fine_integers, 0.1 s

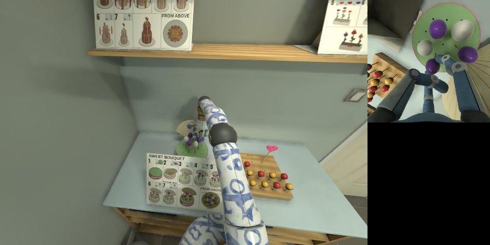R 623 132 994, -22 3 -98, 97 9 -21, 37, tips 0 28 102, 23 12 151, -22 12 152. Base. Camera 25 162 1629, 76 10 -64, 12 -99 0
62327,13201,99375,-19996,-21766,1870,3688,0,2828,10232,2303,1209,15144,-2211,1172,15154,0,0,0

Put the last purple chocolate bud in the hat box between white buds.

62330,13225,99127,-19997,-21768,1867,2161,0,2826,10228,1648,1133,14998,-1544,1085,14995,-1,-4,0
